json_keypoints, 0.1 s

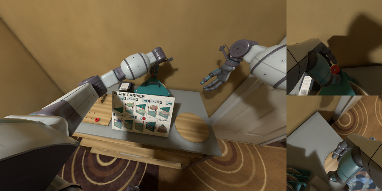R 748 -171 290, -34 62 -70, 30 -63 -71, 44, tips 22 26 153, 30 90 154, 6 90 154. L 841 220 220, 1 -2 -100, -80 -60 0, 36, tips 21 -30 153, 30 -86 154, 6 -86 154. Base. Head 22 46. Camera 120 31 707, 65 26 -72, 37 -93 0
{"right": {"points": [789.0, -245.7, 374.1, 738.2, -150.4, 312.7, 757.6, -191.0, 267.1], "thumb": [21.7, 25.6, 153.0], "index": [30.3, 89.8, 154.5], "middle": [5.8, 90.2, 154.2]}, "left": {"points": [839.5, 221.9, 339.9, 818.6, 203.2, 219.9, 863.0, 236.5, 219.9], "thumb": [20.8, -30.2, 153.1], "index": [30.2, -86.2, 154.5], "middle": [6.0, -86.1, 154.1]}, "base": [0.0, 0.0, 0.000], "head": [0.384, 0.798]}

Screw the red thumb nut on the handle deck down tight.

{"right": {"points": [789.5, -245.9, 374.0, 738.7, -150.6, 312.6, 758.1, -191.1, 267.0], "thumb": [21.5, 25.7, 153.0], "index": [30.3, 89.7, 154.5], "middle": [5.9, 91.1, 154.2]}, "left": {"points": [840.2, 219.0, 340.9, 826.7, 195.8, 220.7, 855.5, 242.8, 221.1], "thumb": [20.3, -31.0, 152.7], "index": [30.2, -85.7, 154.7], "middle": [6.1, -85.6, 154.1]}}
